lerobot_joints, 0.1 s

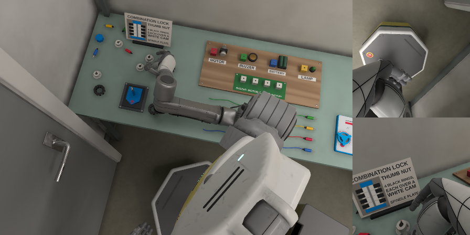R joints -4 18 -17 107 -38 -81 138, 533 -411 848, 73 -10 -67, -17 -99 -3, 28, tips 14 20 134, 16 82 136, 6 47 81, -11 43 71. L joints -22 34 -15 89 -95 78 -108, 217 181 728, -13 -99 2, 16 0 99, 104, tips 9 10 133, 25 -112 135, 6 -113 135, -11 -113 131. Torso joints 794. Base. Camera 162 35 1920, 14 -25 -96, -85 -52 1
{"right_j1.pos": -4.4, "right_j2.pos": 18.1, "right_j3.pos": -17.5, "right_j4.pos": 107.1, "right_j5.pos": -38.2, "right_j6.pos": -81.2, "right_j7.pos": 138.5, "right_grip.pos": 27, "right_thumb_x.pos": 13.5, "right_thumb_y.pos": 20.0, "right_thumb_z.pos": 134.5, "right_index_x.pos": 16.4, "right_index_y.pos": 81.6, "right_index_z.pos": 135.6, "right_middle_x.pos": 6.5, "right_middle_y.pos": 46.9, "right_middle_z.pos": 80.5, "right_ring_x.pos": -10.8, "right_ring_y.pos": 43.0, "right_ring_z.pos": 71.0, "left_j1.pos": -22.5, "left_j2.pos": 34.0, "left_j3.pos": -15.0, "left_j4.pos": 89.2, "left_j5.pos": -95.1, "left_j6.pos": 78.3, "left_j7.pos": -107.7, "left_grip.pos": 100, "left_thumb_x.pos": 8.8, "left_thumb_y.pos": 9.9, "left_thumb_z.pos": 133.1, "left_index_x.pos": 24.9, "left_index_y.pos": -112.5, "left_index_z.pos": 134.8, "left_middle_x.pos": 6.5, "left_middle_y.pos": -112.6, "left_middle_z.pos": 135.3, "left_ring_x.pos": -11.4, "left_ring_y.pos": -113.2, "left_ring_z.pos": 131.3, "t1.pos": 794.4, "forward.pos": 0.0, "left.pos": 0.0, "turn_left.pos": 0.0}

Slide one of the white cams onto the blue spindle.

{"right_j1.pos": -3.1, "right_j2.pos": 15.6, "right_j3.pos": -17.1, "right_j4.pos": 105.3, "right_j5.pos": -40.9, "right_j6.pos": -84.8, "right_j7.pos": 140.5, "right_grip.pos": 28, "right_thumb_x.pos": 13.2, "right_thumb_y.pos": 19.5, "right_thumb_z.pos": 134.5, "right_index_x.pos": 16.3, "right_index_y.pos": 81.9, "right_index_z.pos": 135.5, "right_middle_x.pos": 6.4, "right_middle_y.pos": 47.5, "right_middle_z.pos": 80.2, "right_ring_x.pos": -10.8, "right_ring_y.pos": 43.0, "right_ring_z.pos": 71.1, "left_j1.pos": -22.5, "left_j2.pos": 34.0, "left_j3.pos": -15.0, "left_j4.pos": 89.2, "left_j5.pos": -95.1, "left_j6.pos": 78.3, "left_j7.pos": -107.7, "left_grip.pos": 100, "left_thumb_x.pos": 8.8, "left_thumb_y.pos": 9.9, "left_thumb_z.pos": 133.1, "left_index_x.pos": 24.9, "left_index_y.pos": -112.5, "left_index_z.pos": 134.8, "left_middle_x.pos": 6.5, "left_middle_y.pos": -112.5, "left_middle_z.pos": 135.3, "left_ring_x.pos": -11.4, "left_ring_y.pos": -113.2, "left_ring_z.pos": 131.3, "t1.pos": 794.6, "forward.pos": 0.0, "left.pos": 0.0, "turn_left.pos": 0.0}
